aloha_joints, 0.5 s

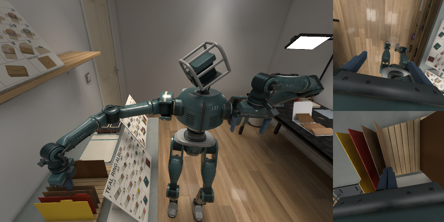R joints 97 61 -103 45 -82 88 -115, 500 -591 1015, 0 1 -100, -99 -16 0, 1. L joints 152 42 -111 112 139 -97 64, 313 163 1270, 0 0 -100, 0 -100 0, 110. Torso joints 441. Base. Camera 863 -126 1649, -86 -9 -50, -11 99 2
[2.650, 0.737, -1.931, 1.947, 2.427, -1.691, 1.117, 1.00, 1.696, 1.063, -1.797, 0.792, -1.439, 1.533, -2.015, 0.01, 0.441, 0.000, 0.000, 0.000]

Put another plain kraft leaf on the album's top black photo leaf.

[2.650, 0.737, -1.931, 1.947, 2.427, -1.691, 1.117, 1.00, 1.745, 1.059, -1.790, 0.785, -1.457, 1.586, -2.017, 0.00, 0.441, 0.000, 0.000, 0.000]
